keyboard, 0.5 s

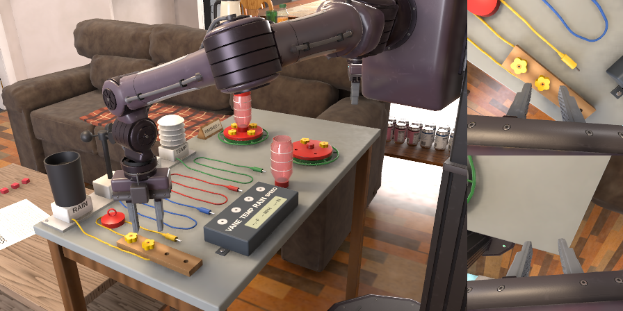R 378 455 1422, 0 100 0, 17 0 98, 38. L -198 512 794, 0 100 0, 100 0 4, 39. Base. Camera 577, -2 41 91, 100 4 0

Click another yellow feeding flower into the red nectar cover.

L> a4 f12 s6
